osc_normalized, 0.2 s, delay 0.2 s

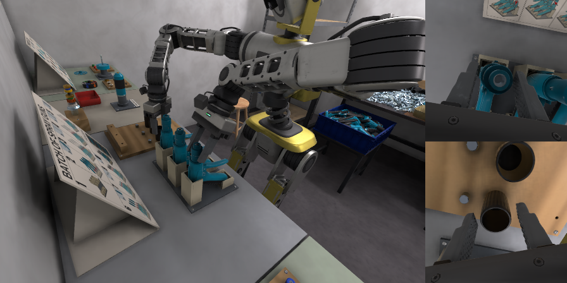R 371 -267 54, 0 0 -100, -89 -46 0, 50. L 413 61 159, 47 -1 -88, -1 -100 0, 44. Base. Camera 672 426 497, -54 -63 -56, -80 60 8

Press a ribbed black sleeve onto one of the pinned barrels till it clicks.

[0.000, 0.001, -0.005, 0.000, 0.000, 0.000, 0.56, 0.010, 0.117, 0.204, -0.001, 0.032, 0.001, 0.20, 0.000, 0.000, 0.000]
